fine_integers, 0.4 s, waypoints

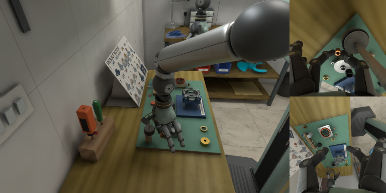R 420 -233 1080, 1 18 -98, -100 5 0, 48, tips 0 -34 145, 23 100 132, 0 32 146, -23 100 132. L 544 261 915, 0 0 -100, 71 -71 0, 11, tips 0 16 145, 23 -91 138, 0 -13 147, -23 -92 137. Base. Camera 489 771 1459, 19 -79 -58, -98 -20 -4
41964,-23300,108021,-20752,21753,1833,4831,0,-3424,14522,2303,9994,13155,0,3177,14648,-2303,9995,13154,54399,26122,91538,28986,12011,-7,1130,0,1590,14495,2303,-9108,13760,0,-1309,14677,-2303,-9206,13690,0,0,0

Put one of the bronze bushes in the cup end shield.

41955,-23295,108026,-20749,21752,1832,4839,0,-3403,14526,2303,10391,12773,0,3236,14653,-2303,10391,12773,51677,20036,96568,29003,11993,-42,0,0,1257,14412,2303,-9044,13822,0,-756,14496,-2303,-9114,13757,-10,3,-2
